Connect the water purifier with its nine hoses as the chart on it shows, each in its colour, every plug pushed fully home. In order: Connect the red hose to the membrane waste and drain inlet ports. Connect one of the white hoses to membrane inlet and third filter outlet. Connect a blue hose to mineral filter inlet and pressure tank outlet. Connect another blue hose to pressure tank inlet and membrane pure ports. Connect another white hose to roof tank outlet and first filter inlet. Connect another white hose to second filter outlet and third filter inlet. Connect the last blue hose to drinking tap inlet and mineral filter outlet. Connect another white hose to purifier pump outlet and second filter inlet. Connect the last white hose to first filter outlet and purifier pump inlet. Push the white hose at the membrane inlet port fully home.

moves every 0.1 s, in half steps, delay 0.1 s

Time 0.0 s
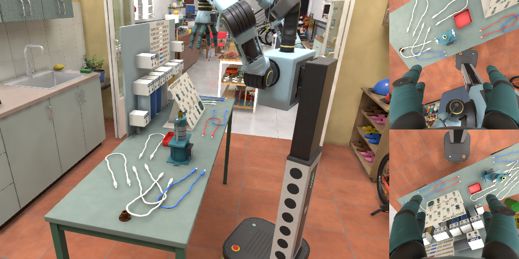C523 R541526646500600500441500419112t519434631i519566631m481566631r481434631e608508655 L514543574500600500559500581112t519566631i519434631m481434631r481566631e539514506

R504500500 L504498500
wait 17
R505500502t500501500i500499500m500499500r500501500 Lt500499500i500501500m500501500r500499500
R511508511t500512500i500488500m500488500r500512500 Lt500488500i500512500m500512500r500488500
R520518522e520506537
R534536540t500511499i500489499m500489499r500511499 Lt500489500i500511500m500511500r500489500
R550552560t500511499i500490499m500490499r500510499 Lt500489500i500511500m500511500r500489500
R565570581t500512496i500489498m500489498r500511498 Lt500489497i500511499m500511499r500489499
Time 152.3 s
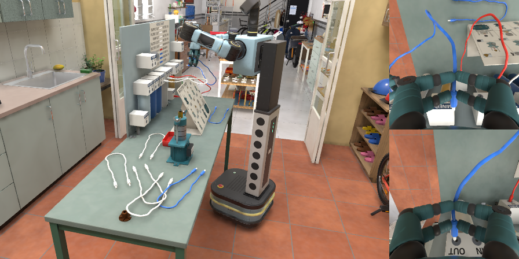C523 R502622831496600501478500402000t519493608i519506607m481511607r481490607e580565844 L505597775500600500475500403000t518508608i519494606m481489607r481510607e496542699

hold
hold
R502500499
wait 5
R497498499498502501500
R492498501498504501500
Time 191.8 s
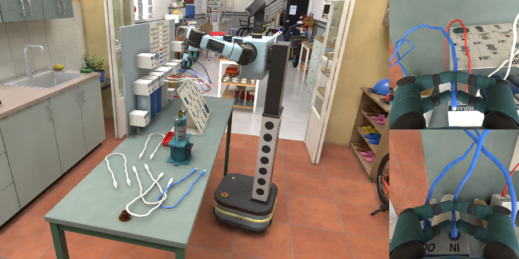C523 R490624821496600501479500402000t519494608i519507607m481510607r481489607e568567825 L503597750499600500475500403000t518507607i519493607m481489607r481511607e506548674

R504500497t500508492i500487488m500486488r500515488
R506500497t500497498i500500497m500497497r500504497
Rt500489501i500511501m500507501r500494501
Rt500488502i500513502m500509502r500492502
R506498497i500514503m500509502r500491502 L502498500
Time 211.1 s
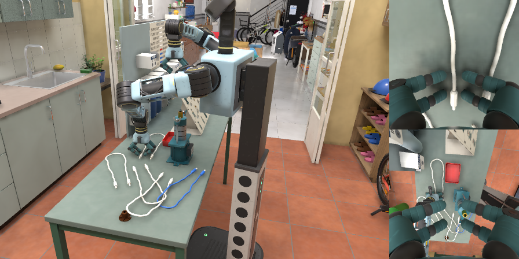C523 R480583605500600505600500490022t519481609i519519609m481519609r481481609e516546668 L441684584500600501599500490020t518518609i519482609m481482609r481518609e443585520

Lt500495501i500505501m500504501r500496501
Lt500496501i500504501m500504501r500496501
Lt500496501i500504501m500499501r500501501
L501512496t500496501i500504501
Lt500496501i500504501
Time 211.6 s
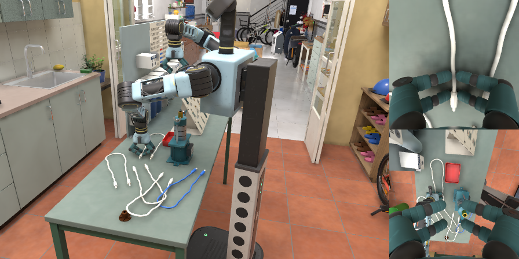C523 R480583605500600505600500490022t519481609i519519609m481519609r481481609e516546668 L441685584500600501599500490003t518509608i519490608m481487608r481513608e443585521

Lt500498501i500502501
Lt500496497i500507495m500508496r500493496
Lt500491493i500515488m500516489r500485489
Lt500488489i500520482m500520483r500480483
Li500519483
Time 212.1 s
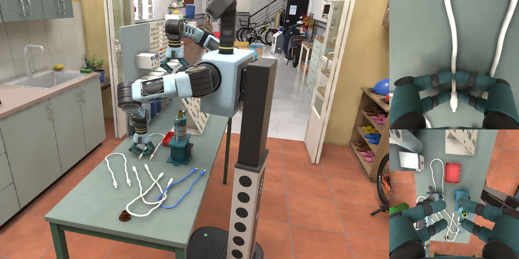C523 R481583606500600505600500490022t519481609i519519609m481519609r481481609e516546668 L441685584500600501599500490000t518507607i519491607m481489607r481511607e443586521

Lm500518485r500482485
Li500517484
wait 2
L501500496
R500500498 L501488496
R497502494 L499468496
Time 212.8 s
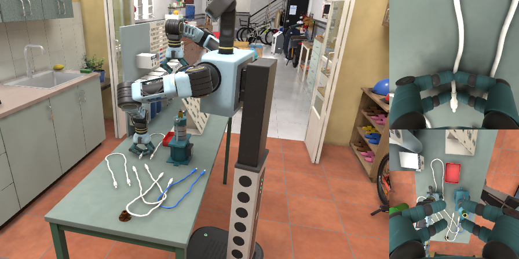C523 R480583606500600505600500490022t519481609i519519609m481519609r481481609e516546668 L441685584500600501599500490000t518507607i519493607m481489606r481511606e443586521

R494504489 L498448498
R485514474 L489434504
R473526460 L473428507m500518484
R453542439500502500500e445506453 L449430513e494466501
R438558422e434510436 L430436518e498472511
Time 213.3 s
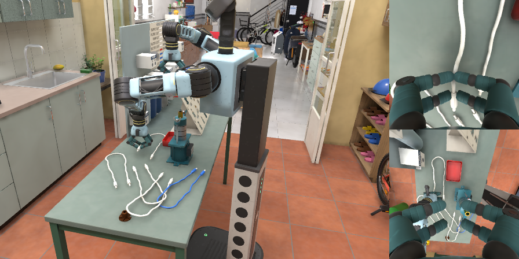C523 R477586601501600505600500490022t519481609i519519609m481519609r481481609e512546665 L438673584500600501599500490000t518507607i519493607m481489607r481510607e441580518

R430574413e428518425 L411446524e500482522
R430588411500502502500e432530423 L401454527
R438604422498502502500e441540429 L407462524
R450618436 L419468522
R465634451499502504500 L440476517
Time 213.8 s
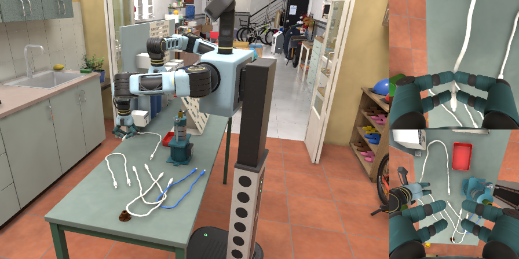C523 R462604584502600506599498488022t519481609i519519609m481519609r481481609e498551650 L419663589501600500599499490000t518507607i519493607m481489607r481510607e441576522

R476646466 L460482513
R483654474 L479490508
R486656478e483574473
R488650480e486574466
R489638482e490566467
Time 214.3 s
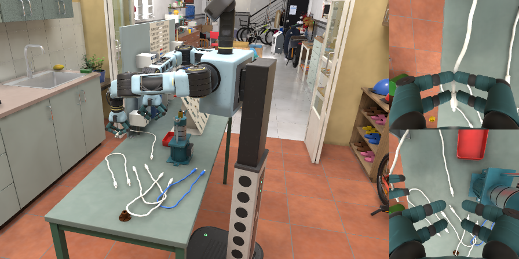C523 R456636577502600506599499488022t519481609i519519609m481519609r481481609e491565641 L412660591501600501599499490000t518507607i519493607m481489607r481510607e443577526

R491616485
R494594489
R497562492
R499538496498502502500
hold
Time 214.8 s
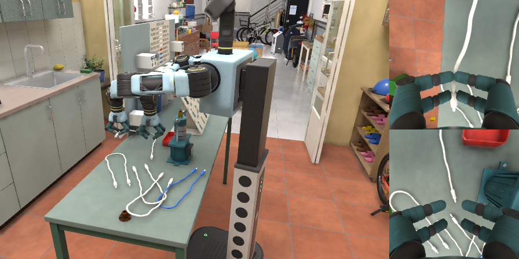C523 R454657574501600506599500488022t519481609i519519609m481519609r481481609e490577634 L411660591500600501599500490000t518507607i519493607m481489607r481510607e443577526

hold
Li500517484
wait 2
R501514506498494500500
R500532512498486500500
R500560524496476501500
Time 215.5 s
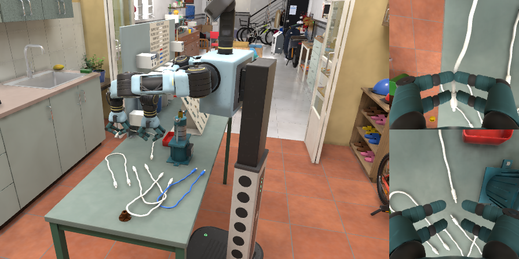C523 R454659574500600505599500488022t519481609i519519609m481519609r481481609e490579634 L411660591500600501599500490000t518507607i519493607m481489607r481510607e443577526

R499580531494470501500
R499592531494470499500
R499592529496474501500e511544496
R501584518496482501500
R501570508
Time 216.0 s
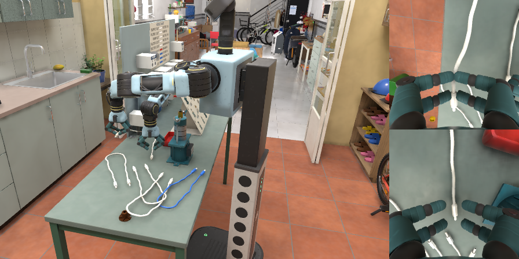C523 R453675580501600502600499507022t519481609i519519609m481519609r481481609e492587635 L411660591500600501599500490000t518507607i519493607m481489607r481510607e443577526

R503550504
R502532502
R502516500
Rt500504501i500495501m500496501r500504501
R502514502t500504501i500496501m500496501
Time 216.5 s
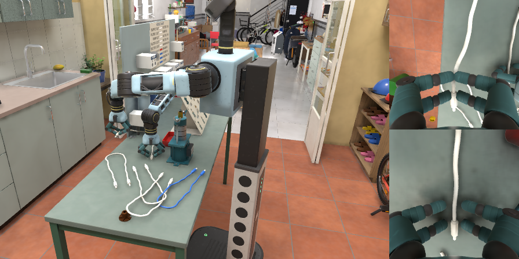C523 R453684581500600500599500511022t519481608i519519608m481518608r481482608e494592633 L412660591500600501599500490000t518507607i519493607m481489607r481510607e443577527

Rt500504501i500496501m500496501r500504501
Rt500504501i500496501m500496501r500504501
Rt500504501r500503501
R504512501t500503502i500497502m500502502r500498502 L502498500
Rt500503502i500497502
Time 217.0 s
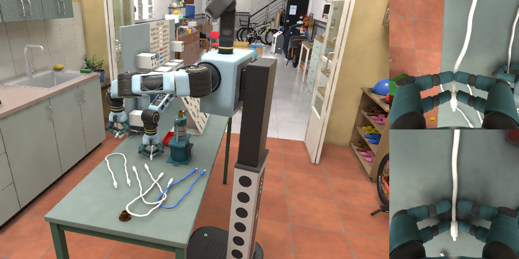C523 R453685581500600500599500511007t519488607i519512607m481513607r481487607e494592633 L412660591500600501599500490000t518507607i519493607m481489607r481510607e443577527

Rt500503502i500497502
Rt500503502i500497502
Ri500496502
Rt500503498i500493496m500493497r500507497
Rt499508493i500486488m500485489r500515489
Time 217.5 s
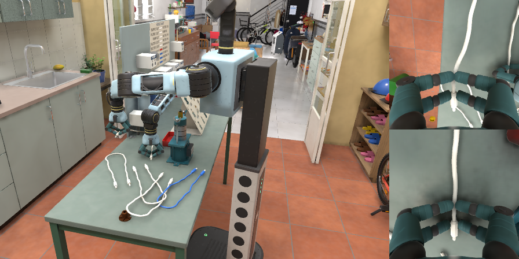C523 R453685581500600501599500511001t519492608i519509608m481514608r481486608e494592633 L412660591500600501599500490000t518507607i519493607m481489607r481510607e443577527

Rt499513489i500481482m500480483r500520483
Rt500512490
R504510501500500500500i500483485m500483486r500517486
Rt500511491
R504508501
R504498501 L500498500
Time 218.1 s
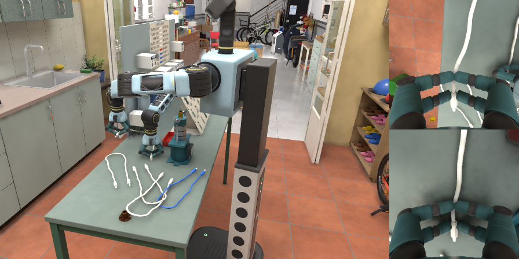C523 R453685581500600501599500511000t519493606i519507606m481511606r481489606e494592633 L412660591500600501599500490000t518507607i519493607m481489607r481510607e443577527

R504482501 L500494500
R504454501 L502484500
R502424500 L504472499
R504404499i500483484m500483485r500518485e490444526 L504468499
R504396499 L504470499
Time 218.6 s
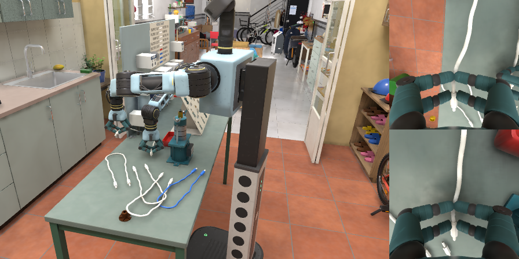C523 R453677581499600501599500511000t519493606i519507606m481510606r481489606e493589636 L411657591500600501599500490000t518507607i519493607m481489607r481510607e442576526

R502396500 L504480499
R502404500
R500422502
R502444502
R502468500
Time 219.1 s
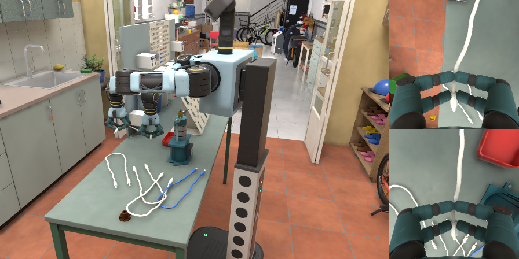C523 R453657581499600500599501511000t519493606i519507606m481511606r481489607e492577641 L412654591500600501599500490000t518507607i519493607m481489607r481510607e442574525

hold
hold
hold
hold
R506486499500502500500 L502484500500502500500
R510468498500506500500 L500466500500506500500
